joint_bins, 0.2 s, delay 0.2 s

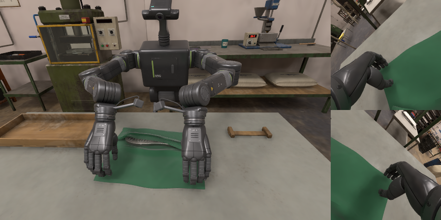R joints 98 18 -75 57 56 -70 41, 743 -125 852, 0 0 -100, 100 -2 0, 46, tips 15 17 124, 21 78 125, 4 78 125, -13 78 121, -28 80 109. L joints 104 15 -88 51 67 -63 40, 754 111 848, -1 0 -100, -100 1 1, 46, tips 15 -16 125, 21 -77 125, 4 -78 125, -12 -78 122, -27 -80 109. Torso joints 156. Base. Camera 1108 79 1249, -87 -7 -49, -7 100 -3

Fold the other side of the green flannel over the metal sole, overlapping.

126 127 128 126 127 131 128 123 128 128 128 128 128 128 128 128 128 128 128 128 128 128 128 126 127 128 126 127 130 128 123 128 128 128 128 128 128 128 128 128 128 128 128 128 128 128 128 128 128 128
